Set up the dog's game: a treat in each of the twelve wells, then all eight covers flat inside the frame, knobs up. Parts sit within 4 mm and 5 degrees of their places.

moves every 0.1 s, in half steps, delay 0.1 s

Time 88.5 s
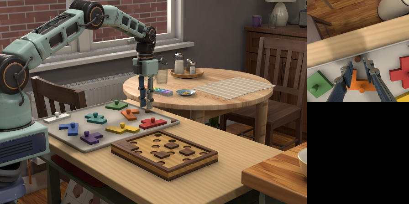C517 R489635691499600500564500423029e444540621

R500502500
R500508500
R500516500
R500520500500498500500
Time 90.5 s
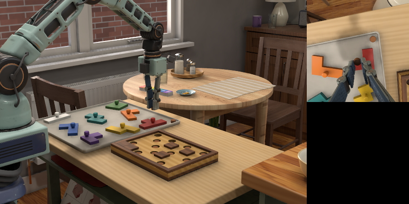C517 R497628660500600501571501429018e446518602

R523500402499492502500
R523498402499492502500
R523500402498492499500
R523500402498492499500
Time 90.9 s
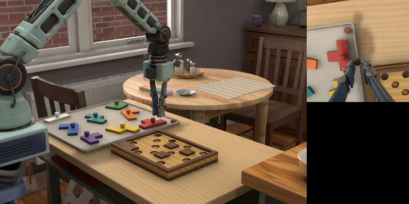C517 R502628638499600500575501434018e448510590

R524500400499492502500
R524500400499494502500
R523502402499494502500
R522504406498492499500
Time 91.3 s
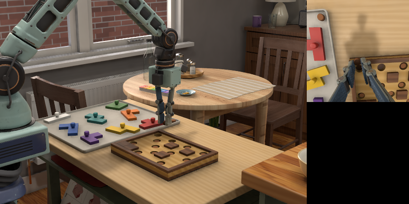C517 R507628617499600500579501438018e449506579

R522508411498492499500
R515512431500494500500
R510514456
R505510482
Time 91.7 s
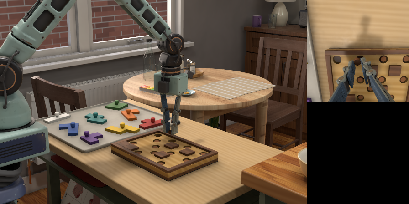C517 R511630600500600501582501442018e451504570

hold
R500500500
hold
R500502500
R500510500
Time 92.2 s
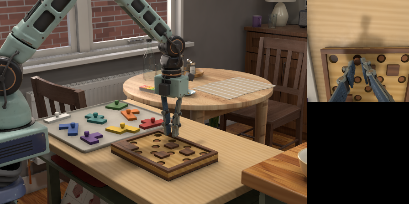C517 R512631598500600500582500442018e451505569

R500520500
R500524500
R500520500
R500512500
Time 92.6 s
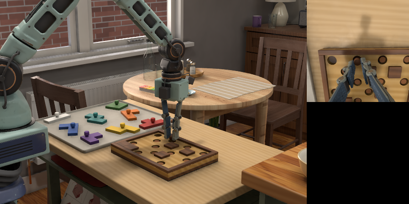C517 R512635598500600500582500442018e453506570

R500504500498498499510
R500502500500498500507
R500500500500500500500
R500500500
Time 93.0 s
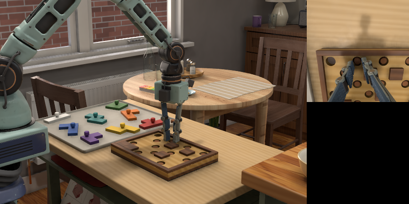C517 R512636598500600500582500443025e454507570

R499498502
R499486502
R501476506
R500474524500504500500
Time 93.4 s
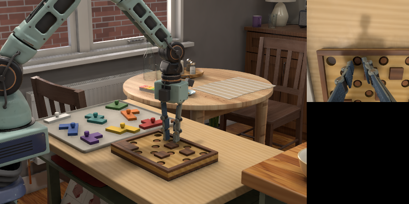C517 R512635599500600500582500443025e453506570

R502480547498506499504
R503490574498508496500
R503498592498510496500
R503502599497512498500
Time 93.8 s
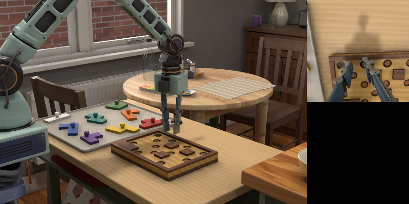C517 R512631608501600499580499439029e451506575

R503502599497512498500
R504500602496512495500
R504500602497512493500
R503500599499512494500
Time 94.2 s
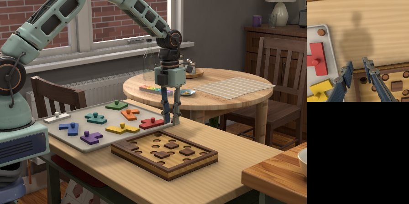C517 R513631630503600496574495433029e452513589

R503502599498512496500
R503506599498512496500
R504514594498510496500
R503518570499508497500
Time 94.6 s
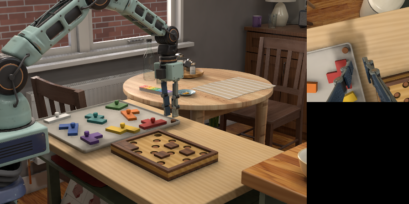C517 R513631652505600493567491426029e452524603

R501518544499504497500
R501510520501502498500
hold
hold
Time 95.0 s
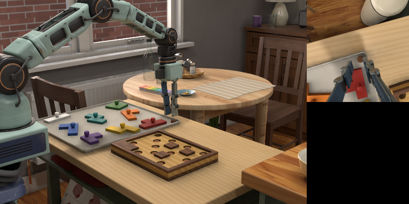C517 R513635663506599492564490424029e452533610

hold
R500510500
R503520499
R503524499
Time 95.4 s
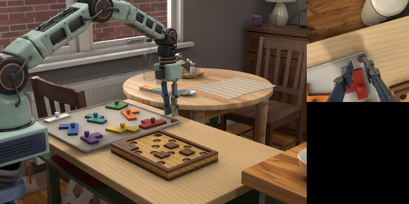C517 R513635663506600492564490423029e452533610

R501518498
R500512500
R499508502
R497506505
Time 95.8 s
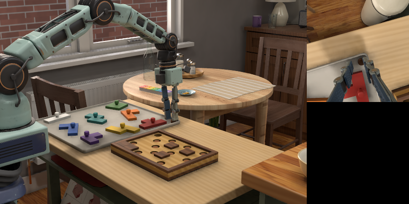C517 R514639663506600492564490423029e453535610

R493506510
R487506515
R481506521
R481506521
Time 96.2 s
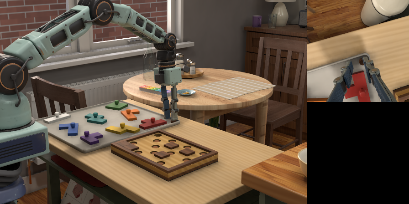C517 R513639664507599492564489423030e452535611

R483504518
R493494507502500504500
R503480495504500505496
R515476486508500506500
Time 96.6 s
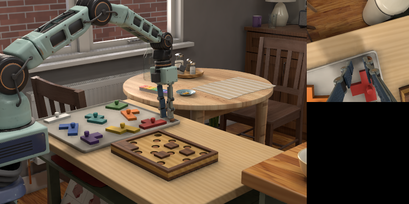C517 R509639668506600492564490424029e451536613

R514484483512500508500
R513496485509500508500
R510500490506500506500
R503502495
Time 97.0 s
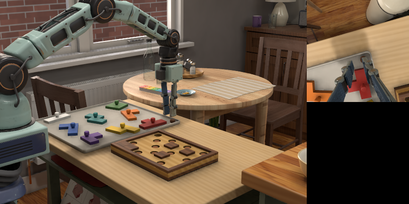C517 R513635664501600498564498423025e454533607

hold
R500500500
hold
R500500500500500500504
R500496500496500495500
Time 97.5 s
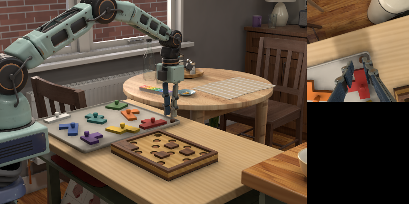C517 R513636663499600500564500423025e455533606

R500494500491500492500
R498496503490500490500
R499500502490500493500
R500500500493500496500
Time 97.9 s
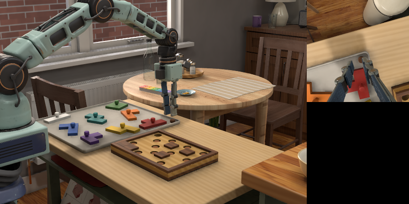C517 R513635664505600494564492423025e453533609

hold
hold
hold
hold
R500510500
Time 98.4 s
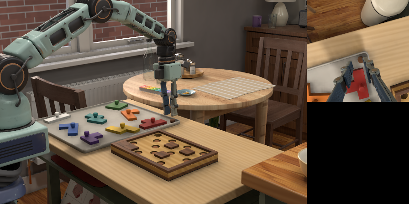C517 R513635664506599492564490424029e452533610

R500520500
R500522500
R500518500
R500514500
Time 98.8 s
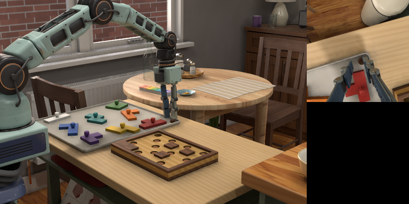C517 R513638664506599492564490424029e452535611

R500508500
R498506503
R493506507
R489506512
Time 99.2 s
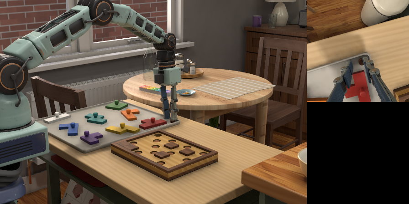C517 R513639664507599491564489424030e452535611

R485506519
R485506519
R485504514
R494492506503500502500
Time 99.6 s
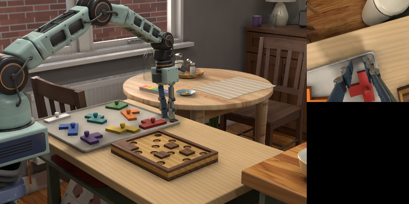C517 R510639667507599491564489424029e451536613

R502480497507500504500
R512478486509500508500
R515486481510500510500
R513496485509500508500
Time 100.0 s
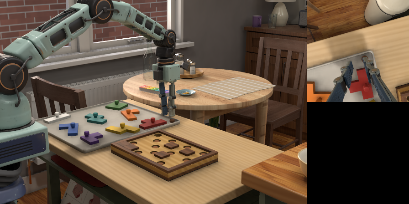C517 R511636665503600496564495423029e452534610

R510500490507500504500
hold
hold
hold
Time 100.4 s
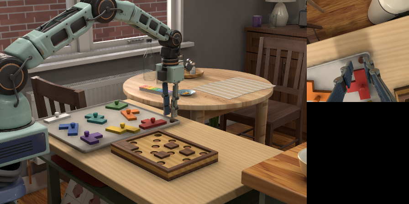C517 R513636664500600500564500423029e455533606

R499498502495500497500
R498494503490500493500
R497494505488500492500
R498498503490500490500
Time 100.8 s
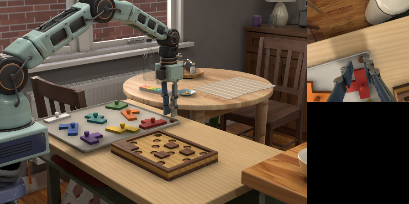C517 R512635664503600496564495423029e454533608

R499500502
R499500502
hold
hold
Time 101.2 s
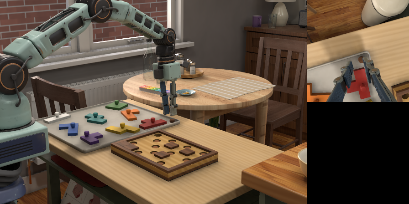C517 R512635664506599492564490424029e451533611

R500510500
R500520500
R500524500
R500518500
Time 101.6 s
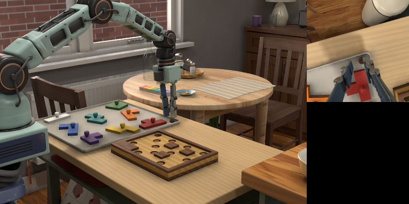C517 R512638665506599492564490424029e452534611

R500512500
R500508500
R497508501
R495508504
